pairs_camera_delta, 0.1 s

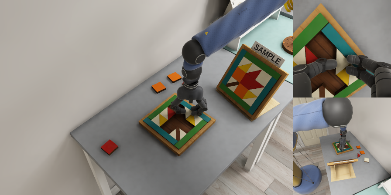R 192 68 1295, 6 66 75, 100 -3 -6, 21, tips 0 -23 159, 15 20 160, -15 20 160. Base. Camera 1045, -6 -67 -74

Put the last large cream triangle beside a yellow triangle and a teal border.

position x=+0 y=+0 z=+0 grip=-3 thumb thumb_x=+0 thumb_y=+1 thumb_z=+0 index index_x=+0 index_y=-1 index_z=-1 middle middle_x=+0 middle_y=-1 middle_z=+0 | base forward=+0 left=+0 turn_left=+0.0
